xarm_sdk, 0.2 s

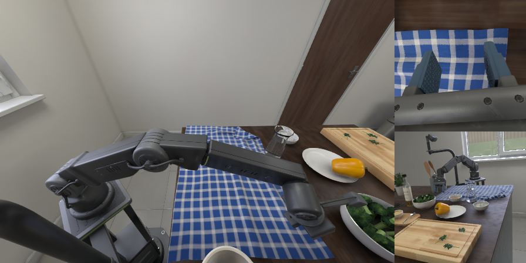R 416 -565 66, 48 -33 -81, -56 -83 1, 60. Camera 83 -440 492, 59 55 -59, 69 -73 0
arm.set_servo_cartesian([416.4, -564.6, 66.3, 179.6, -35.7, -34.1])
arm.set_gripper_position(544)

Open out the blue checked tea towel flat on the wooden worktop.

arm.set_servo_cartesian([423.3, -517.7, 86.0, 175.9, -33.1, -25.4])
arm.set_gripper_position(400)
